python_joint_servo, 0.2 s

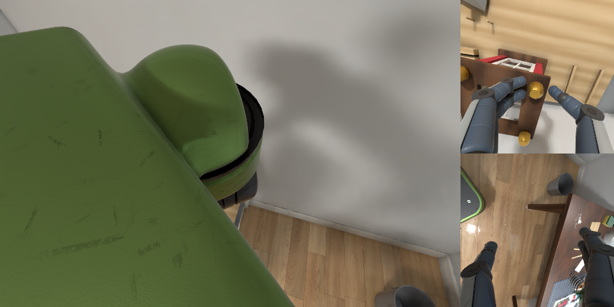R joints 21 -21 111 0 -105 -1, 339 -316 111, 40 -15 -90, 85 -31 43, 126, tips 0 -75 146, 12 74 147, -12 74 147. L joints 90 30 66 -30 -74 -123, 32 822 208, 4 -2 -100, -81 59 -5, 35, tips 0 27 145, 12 -26 147, -12 -26 146. Torso joints 842. Base. Head 68 55. Camera 59 70 998, 22 54 -82, 93 -38 0
right.servo_j([0.360, -0.362, 1.933, 0.000, -1.828, -0.009])
right.gripper.move(0.126)
right.move_thumb(0.000, -0.075, 0.146)
right.move_index(0.012, 0.074, 0.147)
right.move_middle(-0.012, 0.074, 0.147)
left.servo_j([1.572, 0.518, 1.158, -0.532, -1.289, -2.150])
left.gripper.move(0.035)
left.move_thumb(0.000, 0.027, 0.145)
left.move_index(0.012, -0.026, 0.147)
left.move_middle(-0.012, -0.026, 0.146)
torso.move(0.842)
base.move(0.000, 0.000, 0.000)
head.move(1.181, 0.952)

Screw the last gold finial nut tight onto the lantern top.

left.servo_j([1.547, 0.623, 0.982, -0.661, -1.571, -1.615])
left.gripper.move(0.036)
left.move_thumb(0.000, 0.026, 0.145)
